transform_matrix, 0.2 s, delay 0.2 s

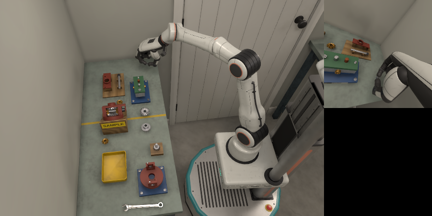R 547 -467 76, 6 0 -100, 92 -39 5, 0, tips 24 51 154, 26 80 156, 9 64 89, -15 60 80, -31 59 73. Base. Camera 503 617 1147, -2 -59 -81, -100 4 0
matrix: 0.388 0.920 0.057 0.547 0.921 -0.389 0.003 -0.467 0.025 0.052 -0.998 0.076; gripper: 0.000; thumb: 0.024 0.051 0.154; index: 0.026 0.080 0.156; middle: 0.009 0.064 0.089; ring: -0.015 0.060 0.080; little: -0.031 0.059 0.073
base: 0.000 0.000 0.000

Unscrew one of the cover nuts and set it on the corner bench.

matrix: 0.713 0.699 0.046 0.530 0.701 -0.713 -0.029 -0.495 0.012 0.053 -0.999 0.030; thumb: 0.026 0.057 0.151; index: 0.027 0.075 0.154; ring: -0.015 0.061 0.079; little: -0.030 0.059 0.073
